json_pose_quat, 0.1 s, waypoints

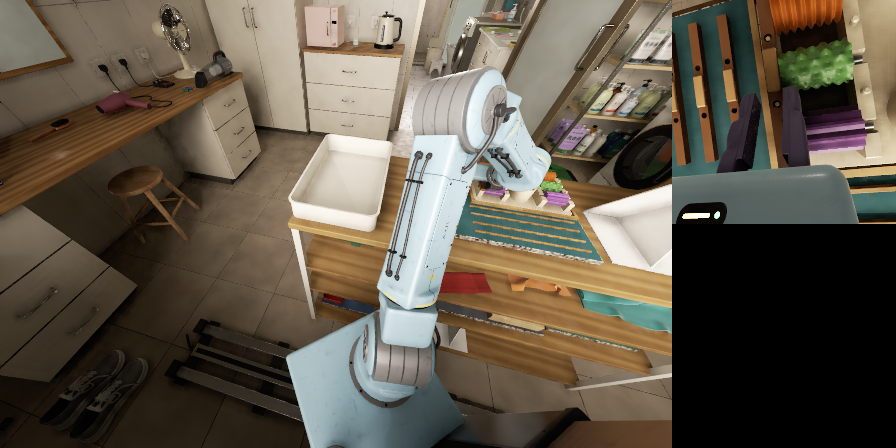R 335 -517 66, 58 -49 -65, -65 -76 0, 21. Base. Camera 11 151 493, 60 -28 -75, -43 -91 0
{"arm": {"position": [0.335, -0.517, 0.066], "rotation": [0.144, 0.852, -0.314, 0.392], "gripper": 0.021}, "base": [0.000, 0.000, 0.000]}

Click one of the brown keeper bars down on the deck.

{"arm": {"position": [0.335, -0.518, 0.065], "rotation": [0.147, 0.850, -0.311, 0.399], "gripper": 0.000}}
